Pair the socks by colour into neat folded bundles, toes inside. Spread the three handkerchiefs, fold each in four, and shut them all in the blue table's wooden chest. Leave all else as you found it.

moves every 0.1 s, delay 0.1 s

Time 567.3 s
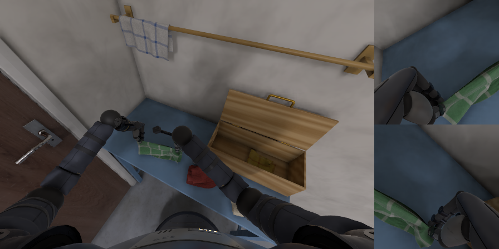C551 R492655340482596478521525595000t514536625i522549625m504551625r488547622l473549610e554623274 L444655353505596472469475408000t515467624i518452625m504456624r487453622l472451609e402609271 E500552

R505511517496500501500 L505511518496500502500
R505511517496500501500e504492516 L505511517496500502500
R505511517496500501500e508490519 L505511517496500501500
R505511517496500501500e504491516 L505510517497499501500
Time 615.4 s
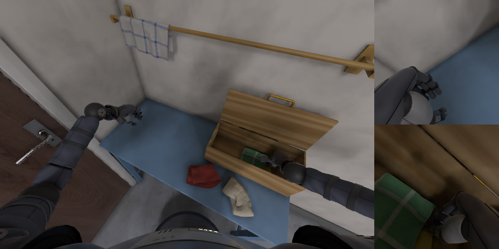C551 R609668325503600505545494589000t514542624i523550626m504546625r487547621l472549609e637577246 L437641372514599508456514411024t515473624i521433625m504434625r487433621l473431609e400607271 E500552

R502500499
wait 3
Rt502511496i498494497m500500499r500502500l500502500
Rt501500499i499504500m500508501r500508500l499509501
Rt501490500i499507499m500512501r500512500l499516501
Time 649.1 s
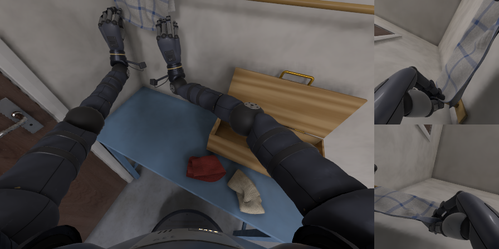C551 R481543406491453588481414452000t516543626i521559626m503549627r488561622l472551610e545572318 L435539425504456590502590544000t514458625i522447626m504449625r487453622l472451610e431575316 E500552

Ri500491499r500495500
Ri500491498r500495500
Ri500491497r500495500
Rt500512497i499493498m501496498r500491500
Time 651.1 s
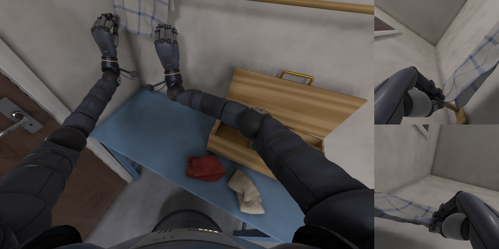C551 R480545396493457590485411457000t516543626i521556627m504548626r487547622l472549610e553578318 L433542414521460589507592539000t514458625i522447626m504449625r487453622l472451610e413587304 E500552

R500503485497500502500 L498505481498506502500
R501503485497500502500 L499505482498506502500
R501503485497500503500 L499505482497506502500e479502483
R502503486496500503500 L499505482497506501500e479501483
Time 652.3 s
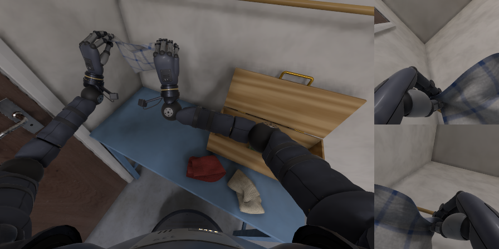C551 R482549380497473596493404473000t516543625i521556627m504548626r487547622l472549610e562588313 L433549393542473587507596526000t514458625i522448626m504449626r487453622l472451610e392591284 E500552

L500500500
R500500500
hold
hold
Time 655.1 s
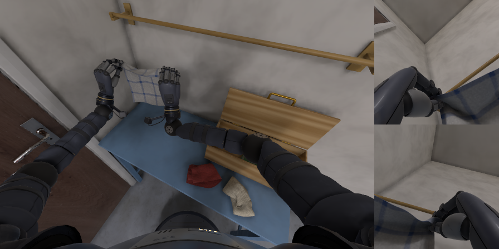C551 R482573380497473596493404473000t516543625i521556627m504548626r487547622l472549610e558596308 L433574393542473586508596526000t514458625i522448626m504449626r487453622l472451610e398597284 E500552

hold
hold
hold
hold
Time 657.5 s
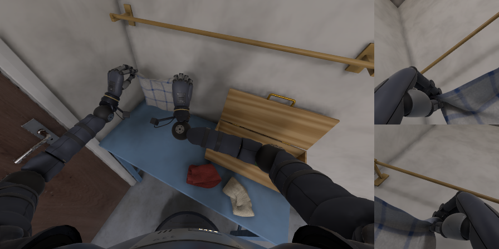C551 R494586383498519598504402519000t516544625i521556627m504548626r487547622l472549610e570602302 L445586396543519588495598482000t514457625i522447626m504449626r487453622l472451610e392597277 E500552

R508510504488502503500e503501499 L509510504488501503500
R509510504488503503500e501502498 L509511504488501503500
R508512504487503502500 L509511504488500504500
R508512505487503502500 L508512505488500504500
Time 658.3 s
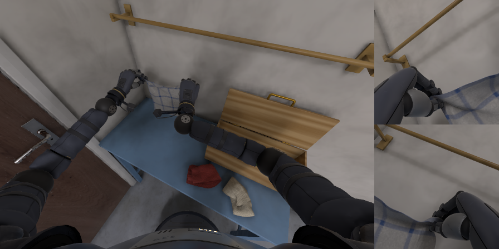C551 R502598387501555584514417554000t516544625i521557627m504548626r487547622l472549610e571604300 L452598401541554573486583446000t514457625i522447626m504449626r487453622l472451610e398600280 E500552

R510515511486500504500 L509514512486500504500
R511517513485500504500e504495504 L510516513486500504500
R510517512487500503500e504495504 L509516512488500504500
R508518508489500503500e502498501 L507518508489500503500e515502511
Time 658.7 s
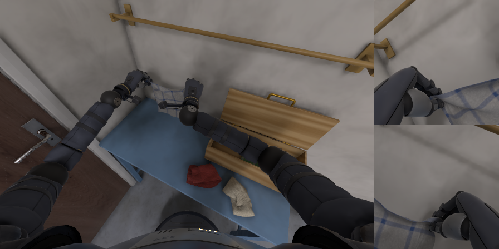C551 R506605391498569572518429568000t516544625i521557627m504548626r487547622l472549610e572603301 L456605405538569562482571432000t514457625i522447626m504449626r487453622l472451610e403600285 E500552

R504518501493500502500e501502498 L503518501492499502500e510505503
R500518494496500501500 L500519494496499501500e502505496
R498515490 L498515490499500501500e497505491
R497510490 L497510490e496505491
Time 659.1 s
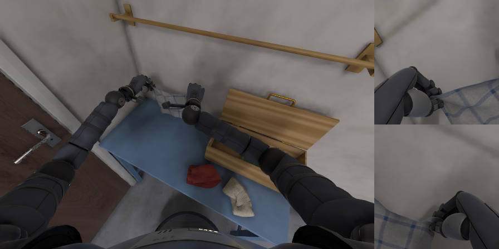C551 R507614390496576565520437575000t516544625i521557627m504548626r487547622l472549610e573604299 L457614404536576555480563425000t514457625i522447626m504449626r487453622l472451610e406602286 E500552

R498505494 L498505494500500500500
R499502498 L500502498
hold
hold
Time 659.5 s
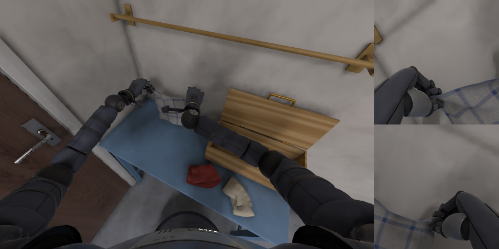C551 R506615389496576565520437575000t516544625i521557627m504548626r487547622l472549610e573605298 L456615402535576555480563425000t514457625i522447626m504449626r487453622l472451610e405603284 E500552

hold
hold
hold
hold
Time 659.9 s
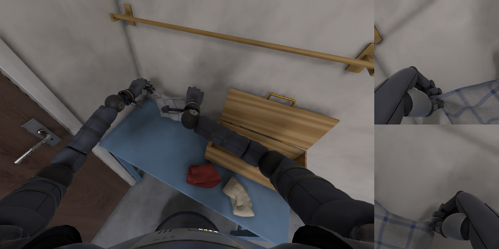C551 R506615389496576565520437575000t516544625i521557627m504548626r487547622l472549610e573605299 L456615402536576555480563425000t514457625i522447626m504449626r487453622l472451610e405603284 E500552

hold
hold
hold
hold
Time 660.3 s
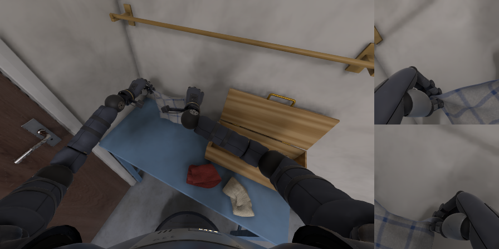C551 R506615389496576565520437575000t516544625i521557627m504548626r487547622l472549610e573605299 L456615402536576555480563425000t514457625i522447626m504449626r487453622l472451610e405603284 E500552

hold
hold
hold
hold
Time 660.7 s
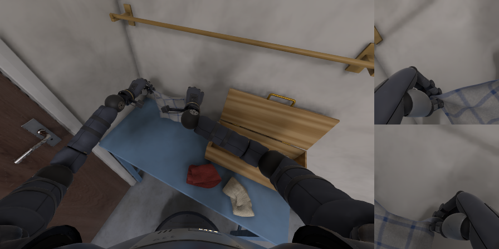C551 R506615389496576565520437575000t516544625i521557627m504548626r487547622l472549610e573605299 L456615402536576555480563425000t514457625i522447626m504449626r487453622l472451610e405603284 E500552

hold
hold
hold
hold
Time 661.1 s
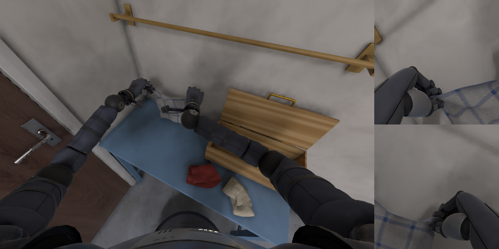C551 R506615389496576565520437575000t516544625i521557627m504548626r487547622l472549610e573605299 L456615402536576555480563425000t514457625i522447626m504449626r487453622l472451610e405603284 E500552

hold
hold
hold
hold
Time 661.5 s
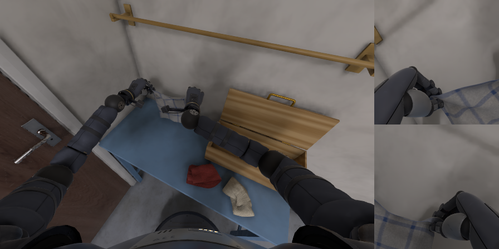C551 R506615389496576565520437575000t516544625i521557627m504548626r487547622l472549610e573605299 L456615402536576555480563425000t514457625i522447626m504449626r487453622l472451610e405603284 E500552

hold
hold
hold
hold
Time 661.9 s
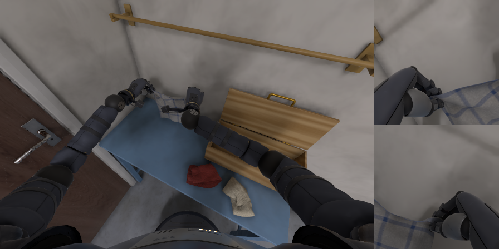C551 R506615389496576565520437575000t516544625i521557627m504548626r487547622l472549610e573605299 L456615402536576555480563425000t514457625i522447626m504449626r487453622l472451610e405603284 E500552

hold
hold
hold
hold
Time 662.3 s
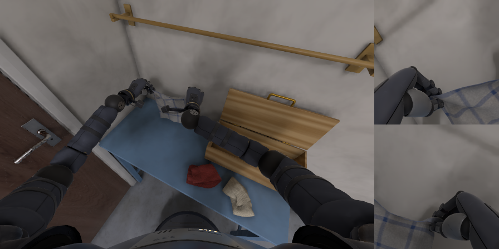C551 R506615389496576565520437575000t516544625i521557627m504548626r487547622l472549610e573605299 L456615402536576555480563425000t514457625i522447626m504449626r487453622l472451610e405603284 E500552

hold
hold
R500504498 L498501496
R500508496 L497503492499500500500
R499512494500499501500 L496505487
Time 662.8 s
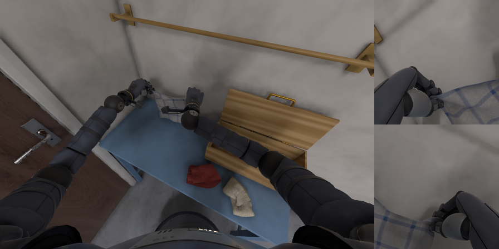C551 R506617388496576565520437575000t516544625i521557627m504548626r487547622l472549610e573606298 L456616400536576554480563425000t514457625i522447626m504449626r487453622l472451610e404604283 E500552

R498515493 L494507484
R498516491 L494509483499500500500
R498515489499500500500 L495510484
R498513488 L495511484499500500500
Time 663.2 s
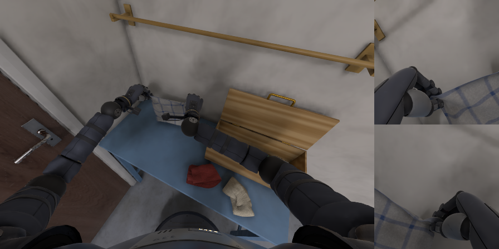C551 R505624384495576564520438576000t516544625i521557627m504548626r487547622l472549610e573609294 L454620393536577554480562424000t514457625i522447626m504449626r487453622l472451610e401606276 E500552

R498512487499500500500 L495512485
R497512486e502504494 L496512485499500501500
R497512485499500501500 L496512485
R497512486 L496512485499501500500
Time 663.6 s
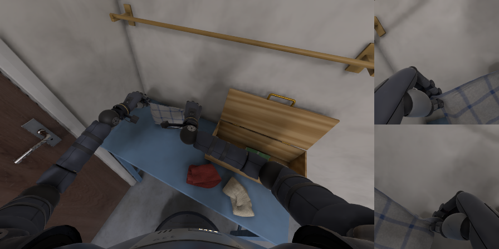C551 R504629378495577563520439576000t516544625i521557627m504548626r487547622l472549610e574612291 L451625386535578553480561423000t514457625i522447626m504449626r487453622l472451610e399608269 E500552

R497513487499500500500 L496513486498500500500
R497512487499500500500 L496514486
R497512487499500500500 L496514486499500500500
R497513487499500500500 L496513486
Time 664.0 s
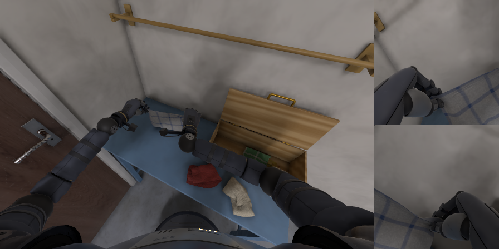C551 R503635372495578562520440577000t516544625i521557627m504548626r487547622l472549610e574615287 L450631380535579551480560422000t514457625i522447626m504449626r487453622l472451610e397608264 E500552

R496513487 L497513486499500500500
R496513487499500501500 L497514486
R497513487498500501500 L496514486499500500500
R497513487e499503495 L496514486
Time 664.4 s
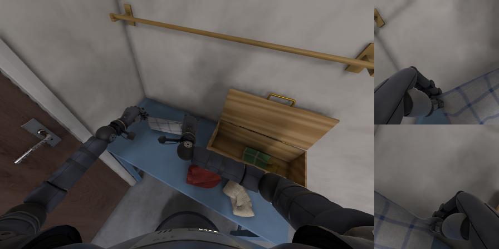C551 R501641366494579561521441578000t516544625i521557627m504548626r487547622l472549610e573617283 L448637374535579550480559421000t514457625i522447626m504449626r487453622l472451610e395609258 E500552

R496512487499500500500 L497513486499501501500
R497513488 L497514486
R496513487499500500500 L496514486499500500500
R496513487 L496514486
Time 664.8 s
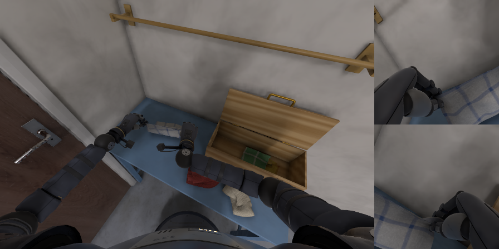C551 R499647360494580560521442579000t516544625i521557627m504548626r487547622l472549610e572619280 L446644367534580549479557421000t514457625i522447626m504449626r487453622l472451610e393608253 E500552

R497513487499500500500 L497513487499500500500
R497513487 L497514486
R497512487499500500500 L496514486
R497513487 L496515487499500501500
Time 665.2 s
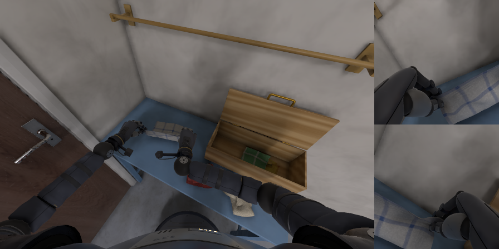C551 R498653354494581559521443580000t516544625i521557627m504548626r487547622l472549610e571621276 L445650361535581548479557420000t514457625i522447626m504449626r487453622l472451610e391607248 E500552

R497513487499500501500 L496514487
R496513487e499503495 L497514487499500500500
R496512487499500500500 L497515486
R497512487499500500500 L497514487499500500500
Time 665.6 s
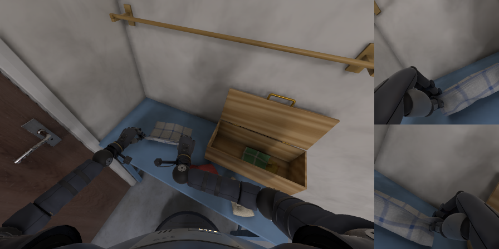C551 R496658349493581558521445581000t516544625i521557627m504548626r487547622l472549610e570623274 L443656355534581547479555420000t514457625i522447626m504449626r487453622l472451610e390607245 E500552

R497513487 L496514487
R496512487499500500500 L496514486
R496511486 L496514486499500501500
R496512486499500500500 L496514486498500501500
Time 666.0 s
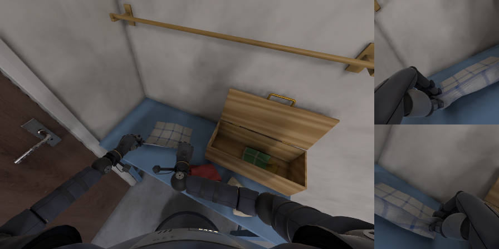C551 R495663343493582557521445581000t516544625i521557627m504548626r487547622l472549610e569624270 L442663349533582546478554419000t514457625i522447626m504449626r487453622l472451610e389606241 E500552

R497511486498500501500 L497513487
R497508489 L498511489499500500500
R498506492499500500500 L498507493
R499503496 L499504496
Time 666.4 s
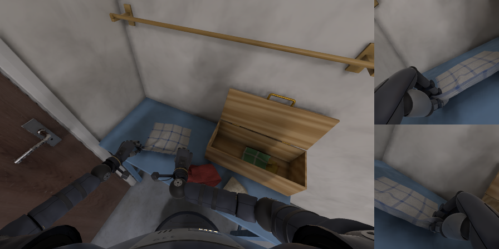C551 R493667338493583555522447582000t516544625i521557627m504548626r487547622l472549610e568625267 L441667345533583545478553418000t514457625i522447626m504449626r487453622l472451610e389605240 E500552

hold
L500500500
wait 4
Rt500516494i500488496m500497498r500502500l500502500 Lt502486495i498509497m500503498r500498500l500499500
Rt500503498i500497498m500505499r500508500l499508501 Lt501498498i498500499m500496499r500493500l500494500
Rt499488500i500509500m500515501r499520502l499514500 Lt501511500i499488501m500488500r499480502l499485501
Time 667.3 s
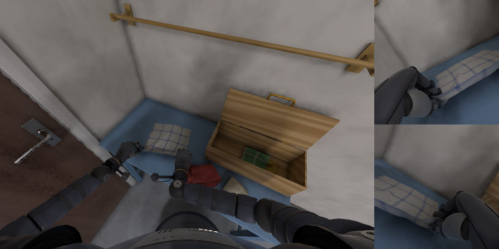C551 R493668337493583555522447582000t516544625i522557627m504548626r488548622l472550610e568626267 L440668344533583545478553418000t514457625i522447626m504449626r487452622l472450609e388605239 E500552

Rt499484499i499510499m501513500r500514500l500515500 Lt501516500i499487500m500488500r500486500l500483500
Rt499483499i500509499m501514500 Lt501516500i500487499m500489500l501491500
Rt499491499m500507499r501504499l501507499 Lt500508500i500495499r501495498l501494499
Li500499499
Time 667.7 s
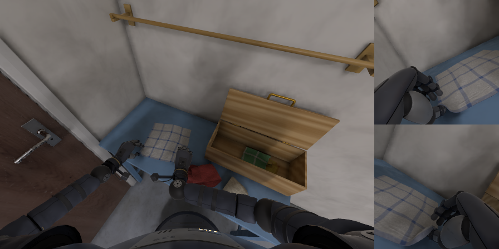C551 R493668337493583555522447582021t515529624i521566626m504565625r487563622l472566610e568626267 L440668344533583545478553418022t515472624i521433626m504435625r487437622l472434610e388605239 E500552

Rr500503500 Lr500497500
Rl500501500
Ll500499500
R500500498 L500500499499500500500
R499500497499500500500 L500500498
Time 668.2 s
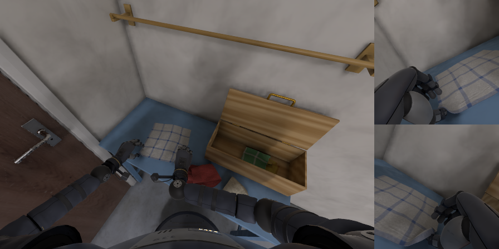C551 R493668337493583555522447582025t515527624i521567625m504567625r488567622l473569609e568626266 L440668344533583545478553418024t515473625i521434625m504433625r487433622l472431609e388605239 E500552

R499500495498500501500 L499500497498500501500
R498499494497500501500 L498500495497500501500
R497500493497500501500e500500500 L499499495497500501500
R497500492496500501500e499500500 L499500495496500501500
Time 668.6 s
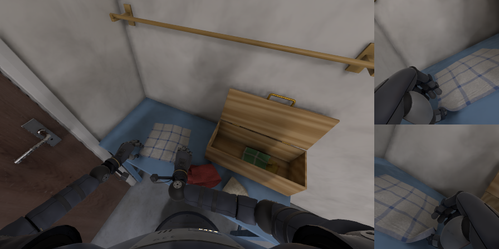C551 R493668335492585552522450584025t515527624i521567625m504567625r488567622l472569609e568626266 L440668342532585542478550416024t515473625i521434625m504433625r487433622l472431609e388605237 E500552

R497500493496500501500e499500498 L499501495496500501500
R497501493497500501500e499501497 L499500495497500501500
R497501492497500501500 L499500495497500501500
R497500492497500500500 L498500495497500501500
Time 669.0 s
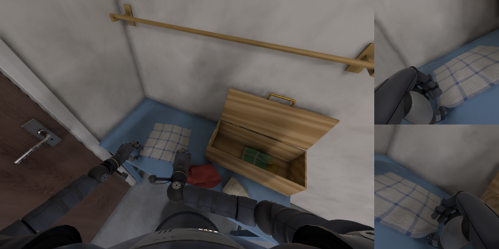C551 R491668332491587548523455586025t515527624i521567625m504567625r488567622l472569609e568626265 L439668340531587537477545414024t515473625i521434625m504433625r487433622l472431609e388605236 E500552

R497500493498500500500 L499500494
R497500493498500501500 L499500495498500500500
R497500492 L498500495498500500500
R497500492498500500500 L498500494498500501500
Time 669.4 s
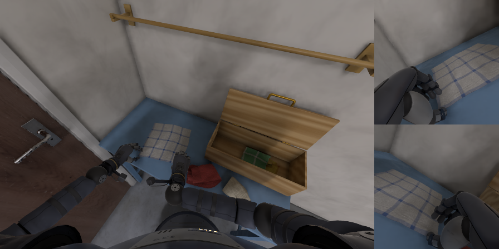C551 R490668328490589545523459588025t515527624i521567625m504567625r488567622l472569609e567627263 L439668338531589534477541412024t515473625i521434625m504433625r487433622l472431609e387604234 E500552

R497501492 L499501494
R497500493499500501500 L499500495499500500500
R497500494499500501500 L499500495499500500500
R497500495 L499500496
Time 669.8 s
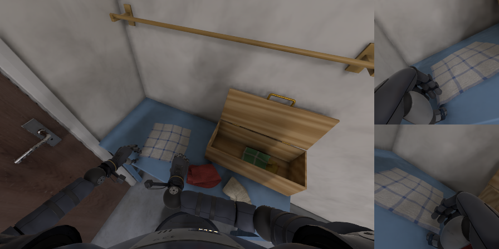C551 R488668325489590543523461589025t515527624i521567625m504567625r488567622l472569609e566627261 L438668335530590532477539411024t515473625i521434625m504433625r487433622l472431609e387603232 E500552

R498498496 L500497497499500500500
R499493497499500500500 L499493498
R500488497 L499488498499500501500
R500484498498500500500e502499504 L500483498498500501500
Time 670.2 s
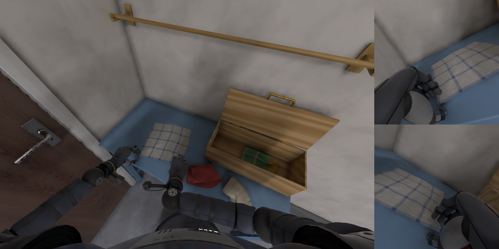C551 R488666323489590542523462589025t515527624i521567625m504567625r488567622l472569609e566627261 L437667334530590531476538411024t515473625i521434625m504433625r487433622l472431609e387602230 E500552

R500481500497500501500 L501480501497500501500
R501480503497499501500 L501480504497500501500
R502480506496499500500 L502480507496500501500
R502480508495500500500 L503481510495501502500e501503510
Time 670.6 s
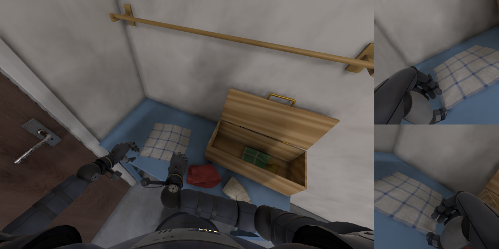C551 R488658323488592538523466591025t515527624i521567625m504567625r488567622l472569609e567627263 L438658334528592527476534409024t515473625i521434625m504433625r487433622l472431609e386602230 E500552

R502483508495500500500 L503483512496501502500e502503512
R502487507496499500500 L503487511497501502500e501502512
R501491505 L502492507e500501509
R501496502499500500500 L501496502499500500500e500501504
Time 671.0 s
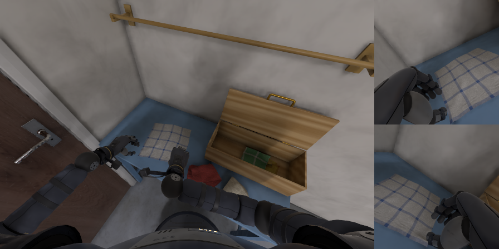C551 R489651326488594531522472593025t515527624i521567625m504567625r488567622l473569609e566626266 L439652339526594521474528408024t515473625i521434625m504433625r487433622l472431609e387603234 E500552

R500499500 L500499500e500500501
Le500500501
hold
R501501502t500491500i500509500m500509500r500510500l500510500 L501500502500500501500t500508500i500492500m500492500r500492500l500492500
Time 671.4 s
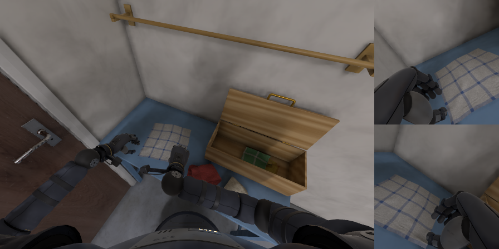C551 R489651326488594531523473593025t515527624i521567625m504567625r488567622l473569609e566626266 L439651339526594521474527407024t515473625i521434625m504433625r487433622l472431609e387603235 E500552

R502501505499500500500 L503500505499500501500t500510500i500490500m500490500r500490500l500490500
R504501509498500500500m500508500 L505501510498500502500m500492500
R505502514497499499500i500503500 L506502514498501503500
R506504516496499499500 L507503515497501503500
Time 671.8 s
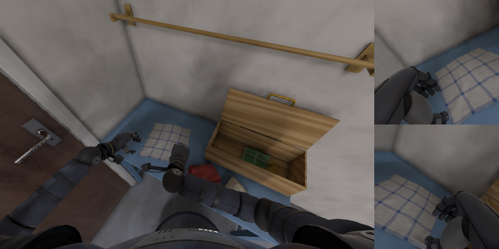C551 R490651329488595528522475594042t514518624i521576625m504576625r488576622l473578609e566625268 L440651342524595519473525407043t515482625i521424625m504424625r487424622l472422609e389606240 E500552

R506505516496500499500e502495511 L508504515497500502500
R505506514496500499500 L507505515497500503500
R505506515496500499500 L507506514497501503500
R505506514496499499500 L507506514498501503500
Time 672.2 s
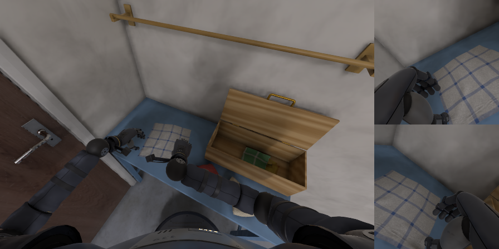C551 R492654336490597522521480596043t514518624i521576625m504577625r488577622l473578609e567624272 L443654349520597514471519406044t515483625i521424625m504424625r487423622l472421609e393609248 E500552

R505506514496499499500 L506506514498500503500
R505507514496500499500 L506507513497500503500
R504508513496500499500 L505507513497500503500
R504508513496500499500 L506507512497500503500
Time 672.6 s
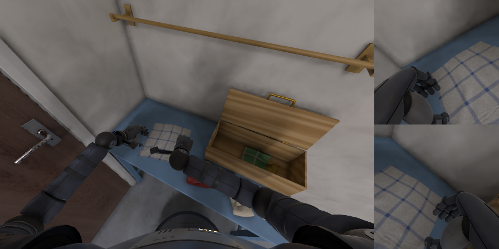C551 R494657342491598516520486597043t514518624i521576625m504577625r488577622l473578609e566622275 L446657355515598509470514406044t515483625i521424625m504424625r487423622l472421609e398612256 E500552

R503508512496500499500 L505508512497500503500
R503508513496500500500 L505509513497500503500
R504509514495500499500 L505509514497500503500
R504511513495500499500 L504510513497500504500
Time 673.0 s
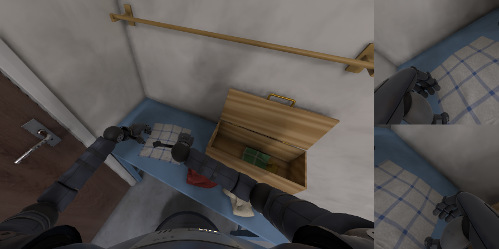C551 R496661348492599509520492598043t514518624i521576625m504577625r488577622l473578609e565621279 L448661360511599505470508405044t515483625i521424625m504424625r487423622l472421609e403613263 E500552

R503512512496500499500e497495510 L503512512497500504500
R502512509497500499500 L502513509497499503500
R501513506498500499500 L502514506
R501513502 L501512503
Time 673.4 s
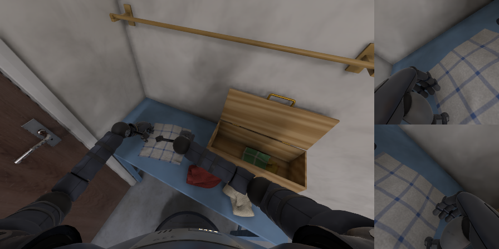C551 R497667352494600503520498598043t514518624i521576625m504577625r488577622l473578609e563619282 L449666365506600500470502405044t515483625i521424625m504424625r487423622l472421609e407614269 E500552

R500510500 L500510500
R500506499 L500507499
L500503499
hold
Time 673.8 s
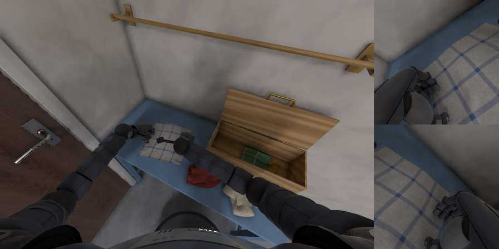C551 R497670352494600503520498598043t514518624i521576625m504577625r488577622l473578609e562620281 L449670365506600500470502405044t515483625i521424625m504424625r487423622l472421609e409614269 E500552

R500500500
hold
R500501501 L500501501
R501502502499500501500 L501502502499501500500
R501502502
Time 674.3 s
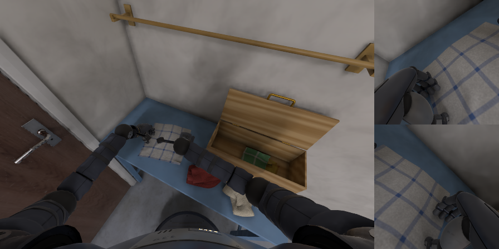C551 R497671353494600502520499598043t514518624i521576625m504577625r488577622l473578609e562619281 L449671366506600499469501405044t515483625i521424625m504424625r487423622l472421609e409614270 E500552

L501501501
hold
hold
R500500500
R500502500 L500501500
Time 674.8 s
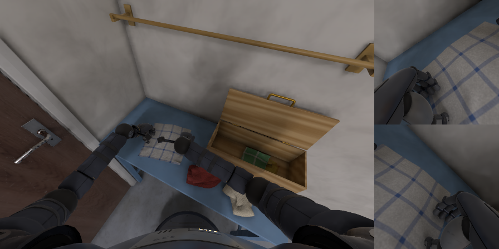C551 R497671353494600502520499598043t514518624i521576625m504577625r488577622l473578609e562619282 L449671366506600499469501405044t515483625i521424625m504424625r487423622l472421609e409614270 E500552

R500504500 L500503500
R500505500 L500504499
R500505500 L500505499
R500506500t501499501m500500501
